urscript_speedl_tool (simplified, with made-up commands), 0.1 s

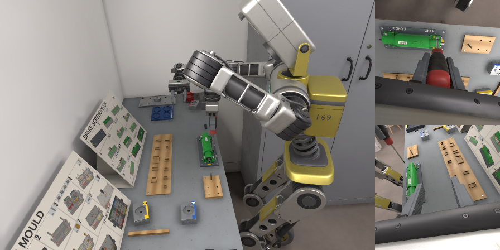R -83 566 1165, -5 47 -88, -100 0 5, 50. L 69 555 895, 0 100 0, -13 0 -99, 29. Base. Camera 758, -4 52 85, 100 7 0

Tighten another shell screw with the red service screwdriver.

right: speedl(in_tool([0.000, 0.000, 0.000, 0.00, 0.00, 0.00]), a=5)
right: rq_move(138)
left: speedl(in_tool([-0.005, 0.001, 0.055, 0.00, 0.00, 0.00]), a=5)
left: rq_move(204)
set_base([0.000, 0.000, 0.00])
